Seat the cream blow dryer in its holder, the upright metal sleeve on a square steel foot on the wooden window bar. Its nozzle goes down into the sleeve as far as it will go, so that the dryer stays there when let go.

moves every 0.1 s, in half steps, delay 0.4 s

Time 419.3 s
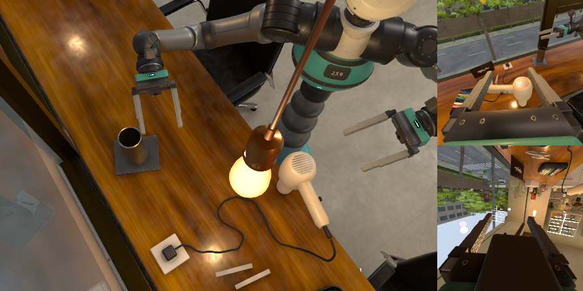C566 R477699347522513403598496521080e505728444 L586680328410532472472504596080e698694358

hold
R507500496497496503500
R519500490490490507500
R531502484484484512500
R539502479480478517500
R543502478478476518500
R544504477478476518500
R546504478480476517500
R544502477479476515500
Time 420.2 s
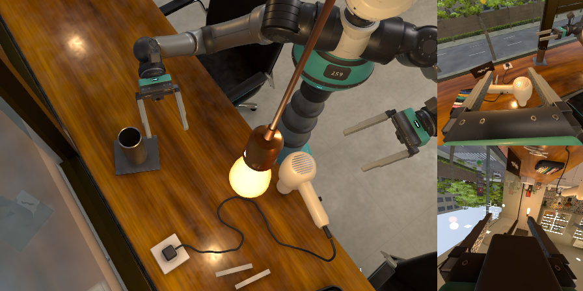C566 R483699344532505405594507532080e507731440 L586680329410532472471504596080e698694358

R544502477477476517500
R544504477478476518500
R546504478478476518500
R546504478478476518500
R544504477478476518500
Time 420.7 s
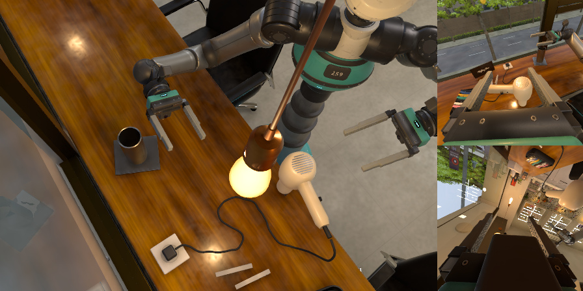C566 R495700338553493415582530548080e508735429 L586680328410532472471504596080e698694358

R544504477478476518500
R543504478478476518500
R543506478478478518500
R543506478478478518500
R544506480478476518500
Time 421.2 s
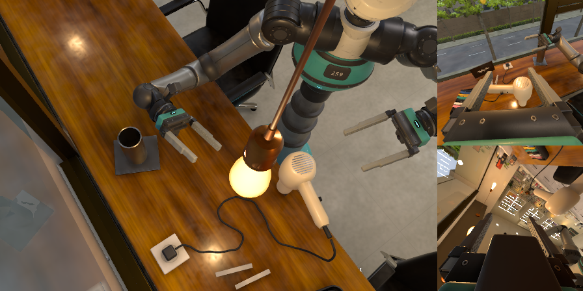C566 R507701332572487432563554556080e507736417 L586680328410532472471504596080e698694358

R543508481478476518500
R541508479480476517500
R541508479480476517500
R541508479478476518500
R541508482478478518500
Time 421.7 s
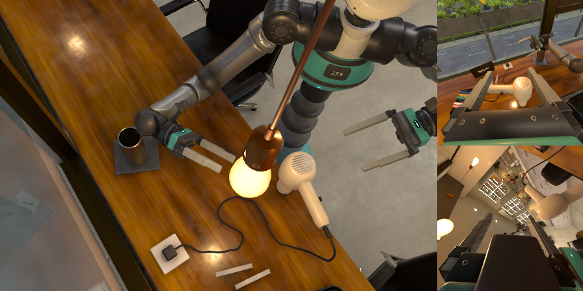C566 R519703326587488452539575554080e507734403 L586680328410532472471504596080e698694358

R540508484478478518500e494474459
R538510482478476518500e486466463
R537512484478476518500e485462464
R537512484478476518500e488462464
R536512485478478518500e489460463
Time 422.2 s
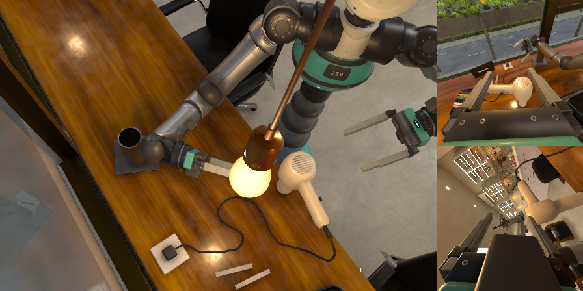C566 R531705321597496475515589543080e507728390 L586680328410532472471504596080e698694358

R536512485478478518500e498464460
R536512485477476519500e504462458
R536512488478476518500e504462460
R534512489478478518500e505464465
R533514491478478518500e508464462
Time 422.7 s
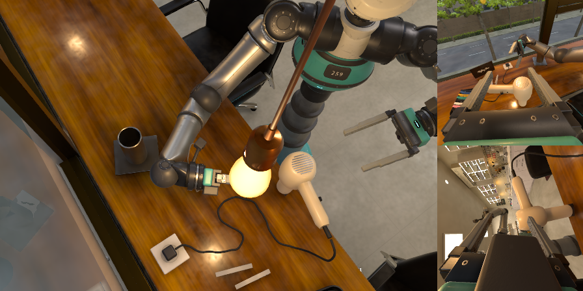C566 R541708316600509497492597523080e504718379 L586680328410532472471504596080e698694358

R531514489478476518500e515464463
R531514489478476518500e518466464
R530514491478478518500e516468468
R526514492480480517500e513470476
R523512495483482514500e510472479
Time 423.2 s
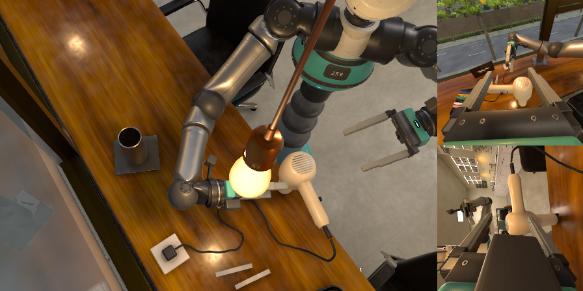C566 R550712313595527515473596499080e506708368 L586680328410532472471504596080e698694358

R518512496486484511500e509476483
R514508497487488510500e509486486
R510504499493492507500
hold
hold
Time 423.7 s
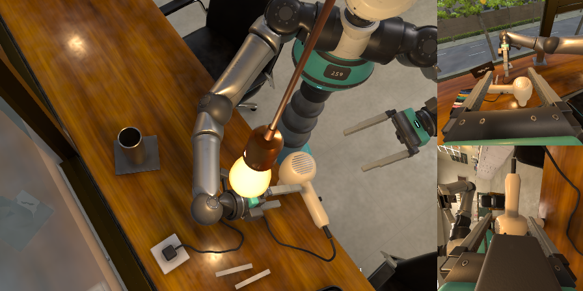C566 R557715311586543526462589476080e510700362 L586680328410532472471504596080e698694358

R503502500
R520510506
R539518512
R546524516
R546524516499500499500
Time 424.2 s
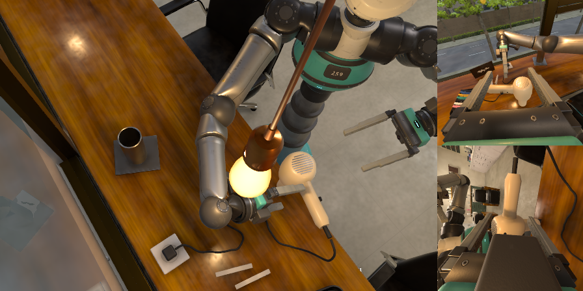C566 R559716311584547528460587472080e511699360 L586680328410532472471504596080e698694358

R541524513
R537522512
R532518510
R528514509
R524512507
